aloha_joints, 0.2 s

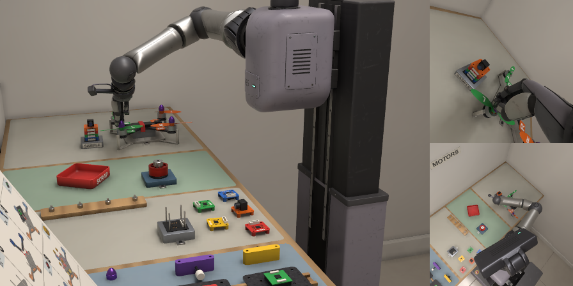R joints 146 87 13 117 -128 -93 129, 365 -432 74, 1 -1 -100, -9 -100 1, 0, tips 19 40 100, 19 44 103, 3 52 105, -8 35 48. Torso joints 799. Base. Camera 571 1147 523, -28 -91 -31, -95 30 -1
[2.547, 1.527, 0.234, 2.037, -2.240, -1.624, 2.245, 0.00, 0.019, 0.040, 0.100, 0.019, 0.044, 0.103, 0.003, 0.052, 0.105, -0.008, 0.035, 0.048, 0.799, 0.000, 0.000, 0.000]

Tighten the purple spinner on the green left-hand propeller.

[2.555, 1.540, 0.234, 2.048, -2.242, -1.642, 2.243, 0.00, 0.016, 0.054, 0.093, 0.018, 0.037, 0.100, 0.004, 0.039, 0.099, -0.008, 0.036, 0.047, 0.799, 0.000, 0.000, 0.000]
